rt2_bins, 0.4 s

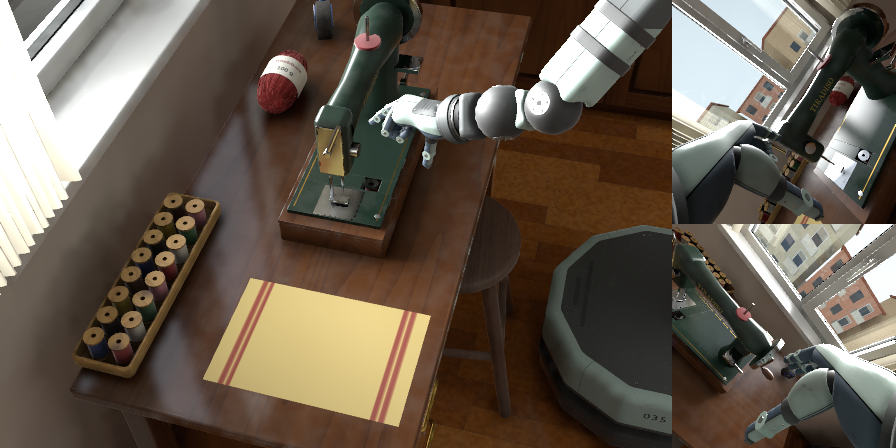R 465 58 357, 0 0 -100, 100 0 0, 81, tips 13 -10 103, 18 89 104, 3 90 105, -11 90 102. L 508 408 241, 38 -8 -92, -88 28 -39, 61, tips 12 11 103, 12 -89 104, 5 -36 62, -8 -34 56. Camera 268 1339 1109, 24 -63 -73, -95 -30 -6

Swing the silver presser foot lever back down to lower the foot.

0 128 128 128 128 128 128 0 128 128 128 128 128 128 128 128 128 128 128 128 168 142 130 117 118 134 64 128 128 128 128 128 128 128 128 128 128 128 128
